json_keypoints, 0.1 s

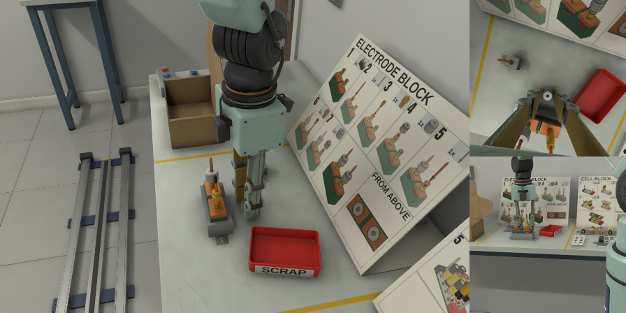R 570 -540 29, 0 0 -100, -98 -17 0, 36. Camera 41 -412 574, 77 -15 -62, -20 -98 -1
{"arm": {"points": [570.1, -539.8, 149.0, 597.6, -534.7, 29.0, 542.6, -544.3, 29.0]}}

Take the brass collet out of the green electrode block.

{"arm": {"points": [570.9, -539.1, 157.0, 598.4, -534.0, 37.0, 543.4, -543.7, 37.0]}}
